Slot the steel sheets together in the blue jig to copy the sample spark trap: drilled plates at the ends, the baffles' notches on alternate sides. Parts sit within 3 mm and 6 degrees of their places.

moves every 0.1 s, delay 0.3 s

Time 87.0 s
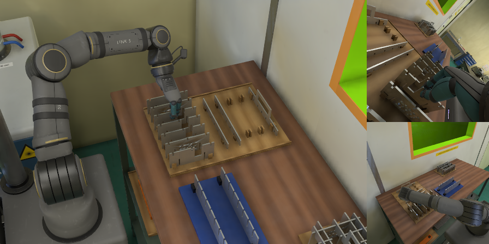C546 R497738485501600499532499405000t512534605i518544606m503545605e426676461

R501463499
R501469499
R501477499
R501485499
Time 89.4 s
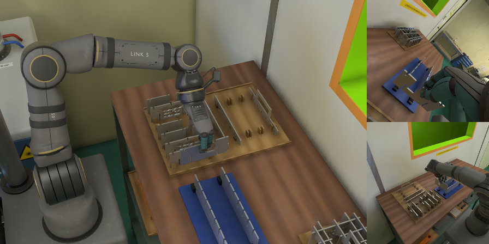C546 R518718431501600497529497404000t512534604i517544605m503546605e432658439

R519509452
R514512465
R509510479i500493498m501496498
hold
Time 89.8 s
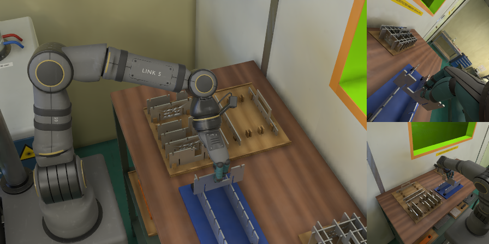C546 R525720411501600496527496404000t512534604i517544605m503546605e439656435

hold
hold
R501500499
hold
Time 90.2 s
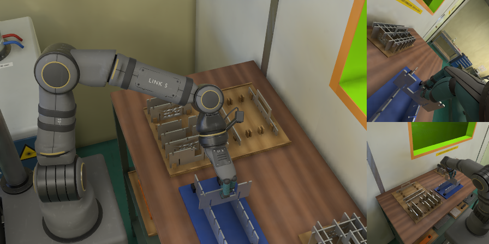C546 R527722406502600496527495404000t512534604i518544606m504546605e441656435

hold
R500500500499501498500
R499501500498502496500
R499502500
R500502500
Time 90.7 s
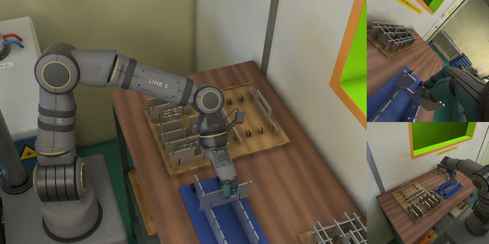C546 R528722406502600496527495404000t512534604i518544606m504546605e441657435

R500504500
R500504499
R500505499
R501505499
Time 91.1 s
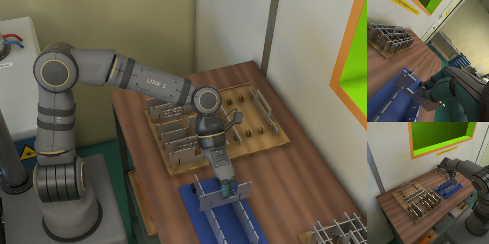C546 R527723406505600494526493404000t512534604i518544606m504546605e440657437

R501504500
hold
hold
hold
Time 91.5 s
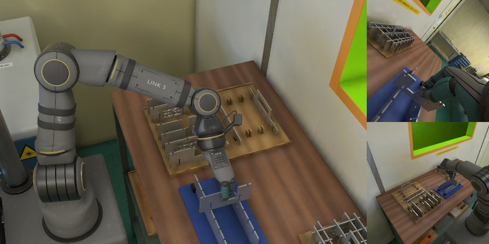C546 R527725406505600494526493404000t512534604i518544606m504546605e440657437

R500504499
R500509499t502511496i499492497
R500517499
R500522500
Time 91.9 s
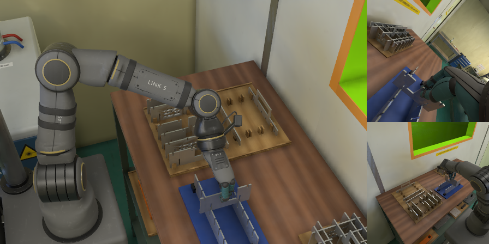C546 R527725406505600494525493404000t512534604i518544606m504546605e441658438

R501525500500499500500
R501526500e508505506
R501524499
R500520499
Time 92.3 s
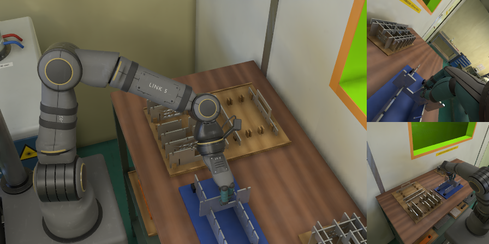C546 R527730406505600494526493404000t512534605i518544606m504546605e442659440

hold
hold
R500502500
hold
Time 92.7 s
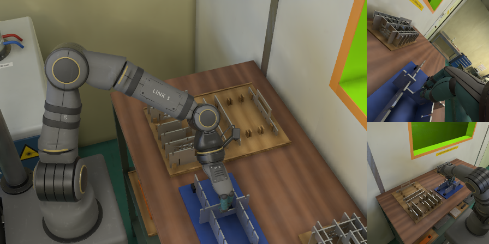C546 R527737406505600494526492404000t512534605i518544606m504546605e444660441

hold
hold
Rt501506498i499496498m500498499
Rt500499500i500499500m500499500
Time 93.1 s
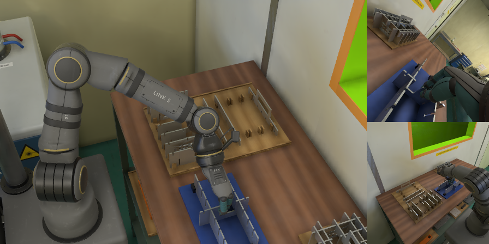C546 R527739406505600494526493404000t512534605i518544606m504546605e445660442

Ri500501500m500501500
Rt500498500i500502500m500502500
Rt500498500i500503500m500503500
Rt500497500i500505500m500503500
Rt500496500i500510499m500504500
Rt500497500i500512499m500502500
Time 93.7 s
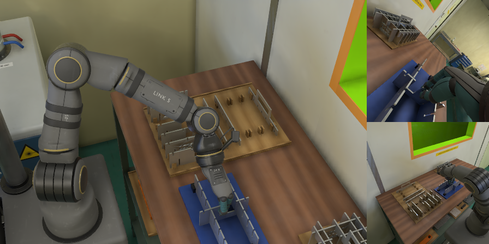C546 R527739406505600494526493404002t512531605i518545606m504548605e445660442

Ri500508499
Ri500501499
R501496499t501500500i500497500
R501488499i500496500
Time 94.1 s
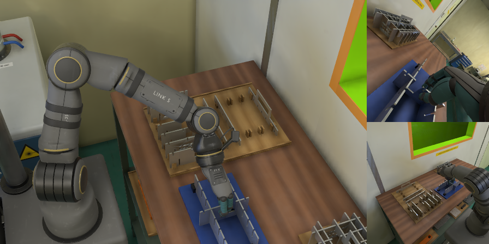C546 R527739406505600494526493404011t512528605i518553606m504551605e445660442

R500478503
R497470509
R492469521
R486475537501499501500
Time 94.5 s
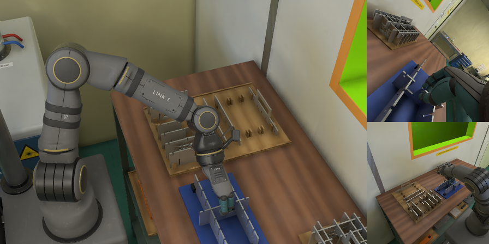C546 R527737406505600494526493404011t513528605i518552606m504551605e444660441

R481484551e477498499
R477492559502498502500e479500503
R476496562e481502506
R475499563502498502500e484504509
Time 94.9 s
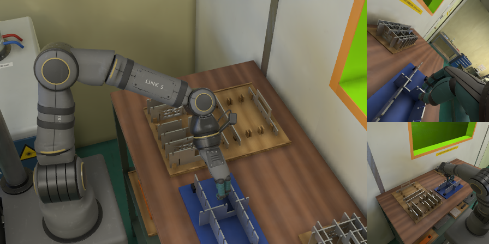C546 R524728415505600494527493404010t513528605i518551606m504551605e437658439

R475500564502499502500e486506511
R475500565502499502500e488508513
R475500564502499502500e490509514
R475500564502498502500e492510516
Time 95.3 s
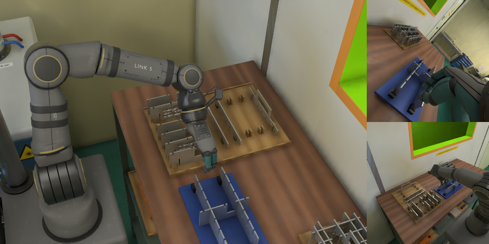C546 R517727432504600496529495404010t513528605i518551606m504551605e433659441

R475501564502498502500e493512518
R476501564502498502500e495514520
R477504561502498502500e496515521
R479507556e498516521
